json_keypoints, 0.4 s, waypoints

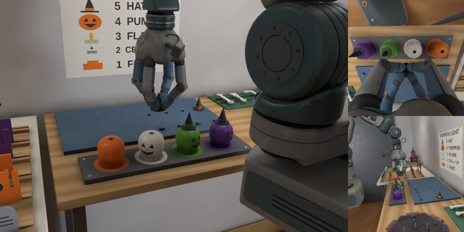R 437 115 128, 0 0 -100, 90 43 0, 12, tips 0 -15 156, 16 0 156, 0 16 156, -16 0 156. Camera -85 557 377, 67 -63 -38, -67 -74 4
{"arm": {"points": [436.6, 115.6, 248.2, 422.5, 108.4, 128.1, 451.8, 122.1, 128.2], "thumb": [0.0, -15.4, 155.8], "index": [15.7, 0.0, 155.9], "middle": [0.0, 15.9, 156.2], "ring": [-15.7, 0.0, 156.0]}}

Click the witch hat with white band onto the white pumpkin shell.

{"arm": {"points": [413.0, 152.3, 247.9, 403.9, 148.2, 127.9, 422.0, 156.7, 127.9], "thumb": [0.0, -6.8, 151.2], "index": [1.1, 0.0, 148.1], "middle": [0.0, 0.1, 147.5], "ring": [-1.0, 0.0, 148.1]}}
